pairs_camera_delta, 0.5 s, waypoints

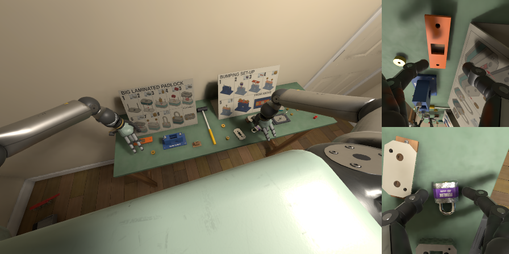R 446 -4 836, 26 36 90, 53 73 -44, 50, tips 0 -35 145, 23 101 130, 0 32 146, -23 101 130. L -312 51 768, 30 43 85, -23 -83 50, 50, tips 0 35 145, 23 -101 130, 0 -33 147, -23 -101 130. Base. Head -16 58. Camera 1601, 0 -52 -85

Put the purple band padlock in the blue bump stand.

R: position x=+5 y=+8 z=+20 rotation rx=+0.0 ry=-0.2 rz=-0.3 grip=-4 thumb thumb_x=+0 thumb_y=+1 thumb_z=+1 index index_x=+0 index_y=+2 index_z=-1 middle middle_x=+0 middle_y=-1 middle_z=+1 ring ring_x=+0 ring_y=+2 ring_z=-1 | L: position x=+0 y=+0 z=+0 grip=-1 thumb thumb_x=+0 thumb_y=-1 thumb_z=+0 index index_x=+0 index_y=-2 index_z=-1 middle middle_x=+0 middle_y=+0 middle_z=+0 ring ring_x=+0 ring_y=-2 ring_z=-1 | base forward=+0 left=+0 turn_left=+0.0 | head pan=+0.1 tilt=-0.1
